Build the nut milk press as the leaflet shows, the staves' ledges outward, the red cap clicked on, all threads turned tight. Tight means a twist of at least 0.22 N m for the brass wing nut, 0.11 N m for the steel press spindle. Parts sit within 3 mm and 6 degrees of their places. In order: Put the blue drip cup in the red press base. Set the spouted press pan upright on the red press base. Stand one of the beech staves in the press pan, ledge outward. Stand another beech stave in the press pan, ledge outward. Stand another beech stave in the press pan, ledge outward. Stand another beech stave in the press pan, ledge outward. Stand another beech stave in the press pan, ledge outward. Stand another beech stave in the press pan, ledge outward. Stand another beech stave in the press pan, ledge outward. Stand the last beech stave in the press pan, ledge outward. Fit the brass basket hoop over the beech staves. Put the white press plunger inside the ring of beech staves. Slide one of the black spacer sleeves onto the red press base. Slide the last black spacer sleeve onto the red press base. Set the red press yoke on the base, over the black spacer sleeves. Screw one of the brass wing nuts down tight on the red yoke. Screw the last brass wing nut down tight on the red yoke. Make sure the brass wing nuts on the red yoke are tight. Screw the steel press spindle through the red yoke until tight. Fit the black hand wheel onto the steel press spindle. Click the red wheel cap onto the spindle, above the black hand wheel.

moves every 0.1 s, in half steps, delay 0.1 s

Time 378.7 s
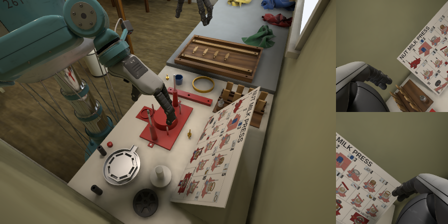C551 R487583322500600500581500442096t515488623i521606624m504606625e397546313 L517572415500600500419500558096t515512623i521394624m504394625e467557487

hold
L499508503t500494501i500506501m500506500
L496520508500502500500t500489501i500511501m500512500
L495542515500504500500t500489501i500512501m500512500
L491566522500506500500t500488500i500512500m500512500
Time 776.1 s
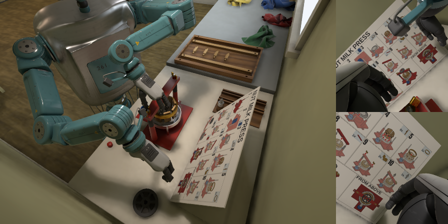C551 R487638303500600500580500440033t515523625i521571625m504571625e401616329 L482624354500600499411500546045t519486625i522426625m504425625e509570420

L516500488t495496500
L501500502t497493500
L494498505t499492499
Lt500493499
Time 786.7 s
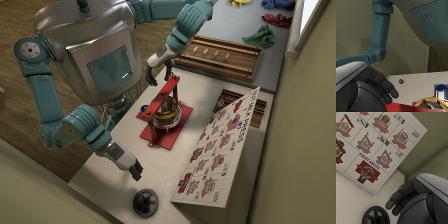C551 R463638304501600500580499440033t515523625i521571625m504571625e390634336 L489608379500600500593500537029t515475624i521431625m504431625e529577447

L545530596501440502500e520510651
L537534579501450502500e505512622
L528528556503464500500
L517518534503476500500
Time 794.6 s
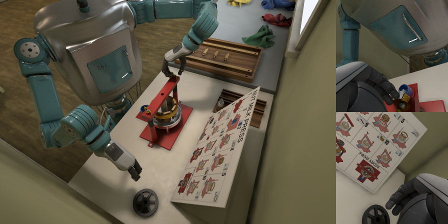C551 R463638304500600500580500440033t515523625i521571625m504571625e389634336 L501619399500600500599500511025t516473624i521433626m504433625e534584467

L573450489502460499500
L593462489500450500500t500506500i500494500m500494500
L607480487498442501500t500508500i500492500m500491500e501488529
L608508486500442500500e500496524
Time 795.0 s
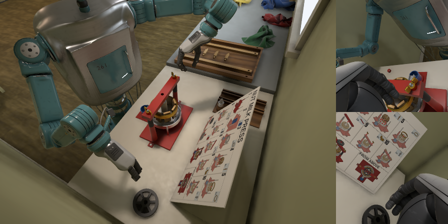C551 R463638304500600500580500440033t515523625i521571625m504571625e389634336 L518609397500600500591500540031t515476624i521430626m504430625e534580470

L601532486500446500500e502506516
L586560489500454500500
L573584492500462497500
L561600493500466497500
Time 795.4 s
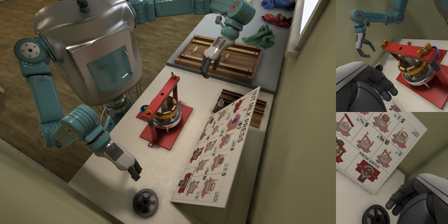C551 R463638304500600500580500440033t515523625i521571625m504571625e389634336 L538618395499600500570501571041t515481624i521425626m504424625e535581474

L554608493499470498500
L550604494499474498500e498536501
L543590494499478498500e498528497
L531568495500482500500
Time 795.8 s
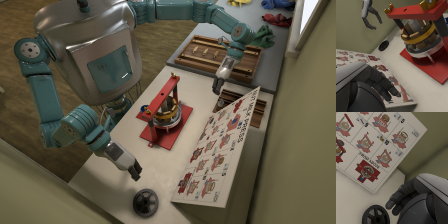C551 R463638304500600500580500440033t515523625i521571625m504571625e389634336 L551642393500600500552500586041t515481624i521425626m504424625e535591475

L520546498500488500500
L510524497499494498500
hold
L500500500
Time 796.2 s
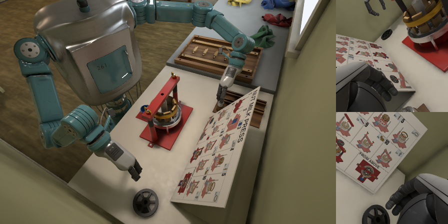C551 R463638304500600500580500440033t515523625i521571625m504571625e389634336 L553649393500600500547500588041t515481624i521425626m504424625e534594474

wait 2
L500502500
L499508498
L500518497
L500526497
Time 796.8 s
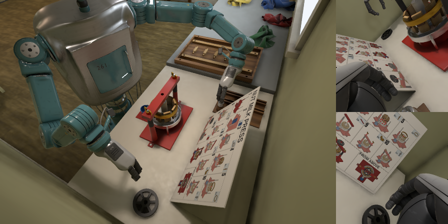C551 R463638304500600500580500440033t515523625i521571625m504571625e389634336 L553649393500600500547500588041t515481624i521425626m504424625e534594474

L500534497
L502538499
L500536500
L500530500
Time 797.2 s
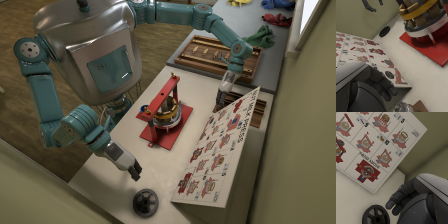C551 R463638304500600500580500440033t515523625i521571625m504571625e389634336 L554657392500600500547500588041t515481624i521425626m504424625e534598473

L500524500
L500514500
L500506500
hold
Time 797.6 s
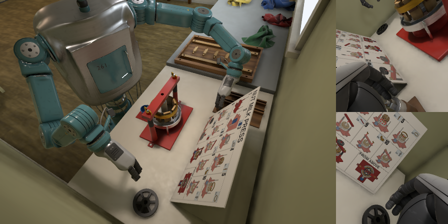C551 R463638304500600500580500440033t515523625i521571625m504571625e389634336 L554661392500600500547500588041t515481624i521425626m504424625e533600472

hold
Lt500496500i500504500m500504500
Lt500490500i500510500m500509500
Lt500488500i500513500m500512500
Lt500492500i500506500
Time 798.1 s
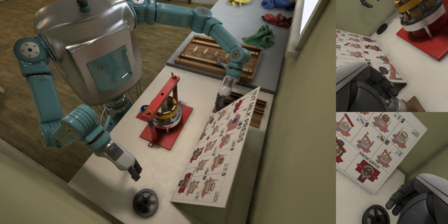C551 R463638304500600500580500440033t515523625i521571625m504571625e389634336 L554661392500600500547500588034t515477624i521429626m504428625e533600472

Lt500497499i500503499m500501499
Lt500492498i500505498m500500499
Lt501488496i499508497m500502498
hold
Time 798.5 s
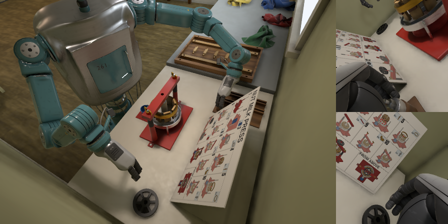C551 R463638304500600500580500440033t515523625i521571625m504571625e389634336 L554661392500600500547500588023t515472624i521435626m504434625e533600472

Lt501488497i499509498m500505499
hold
Li500510497
Lt501487497
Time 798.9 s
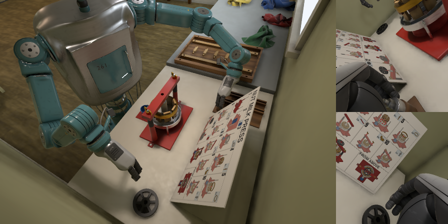C551 R463638304500600500580500440033t515523625i521571625m504571625e389634336 L554661392500600500547500588021t515471624i521436626m504435625e533600472

hold
L500498500t502486496
L500490500
L498476501t502485495
